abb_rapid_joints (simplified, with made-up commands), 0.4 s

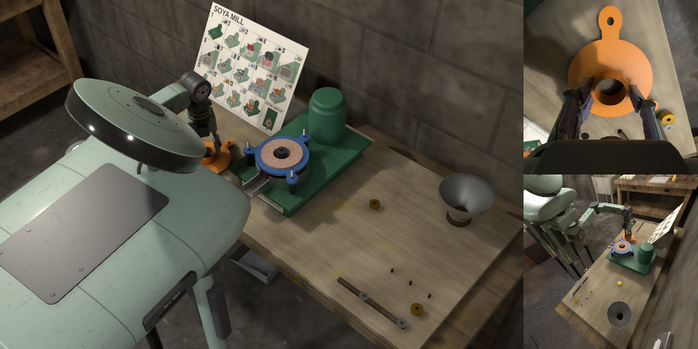R joints -97 97 84 109 81 94 -65, 572 317 57, -1 0 -100, -80 60 1, 58. Torso joints 588. Base. Camera -303 -647 1285, 53 45 -72, 61 -79 -5
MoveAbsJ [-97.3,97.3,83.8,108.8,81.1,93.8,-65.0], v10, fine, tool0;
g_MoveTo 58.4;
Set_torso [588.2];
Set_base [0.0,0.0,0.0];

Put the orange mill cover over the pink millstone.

MoveAbsJ [-96.1,101.4,78.8,107.9,75.6,97.2,-66.6], v150, fine, tool0;
g_MoveTo 48.9;
Set_base [0.1,0.0,0.0];
